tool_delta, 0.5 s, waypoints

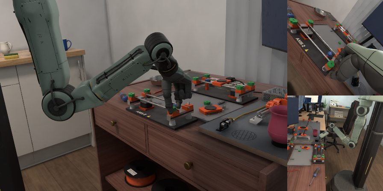R 91 324 889, 0 100 0, 58 0 82, 20, tips 20 29 149, 20 84 150, 8 52 89, -13 48 80. Base. Camera 412, -2 30 96, 100 6 0

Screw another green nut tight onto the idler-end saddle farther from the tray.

R499507499500500500499t500500500i499499500m500500500r500500500 B500500500
